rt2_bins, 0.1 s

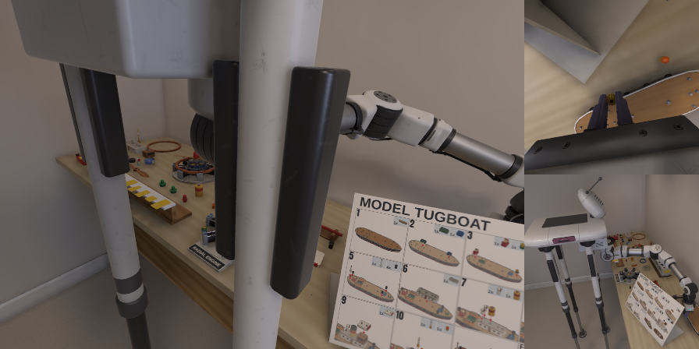R 688 -446 96, -1 -1 -100, 24 97 -1, 15. Base. Camera -36 -252 501, 74 53 -41, 61 -79 8

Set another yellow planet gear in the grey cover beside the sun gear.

0 124 136 147 129 129 131 236 128 128 128
